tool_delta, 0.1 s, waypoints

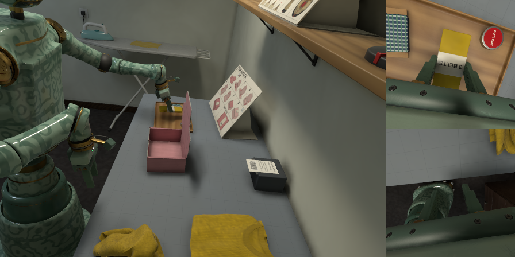R -252 583 651, 14 99 1, 10 0 -99, 44. L -53 629 1309, 37 93 6, 14 1 -99, 51. Base. Camera 695, 6 49 87, 99 -11 0

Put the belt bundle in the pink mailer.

R499500500 L485571468499499500490 B500500500
